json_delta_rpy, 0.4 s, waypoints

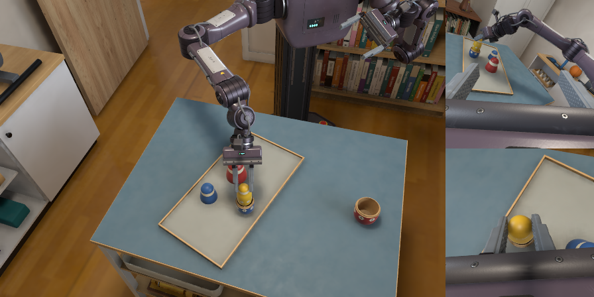R 665 -457 128, 62 -16 -77, -26 -97 0, 32. L 365 -6 330, 28 -96 -7, -87 -28 41, 110. Base. Camera 1288 -590 1071, -64 9 -76, 23 97 -8

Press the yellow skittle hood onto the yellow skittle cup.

{"right": {"position": {"x": 0.4, "y": -0.3, "z": -36.1}, "rotation": {"roll": 0.0, "pitch": -0.1, "yaw": 0.0}, "grip": 0.19}, "left": {"position": {"x": 0.3, "y": -0.2, "z": -0.2}, "rotation": {"roll": 0.1, "pitch": 0.1, "yaw": 0.0}}}
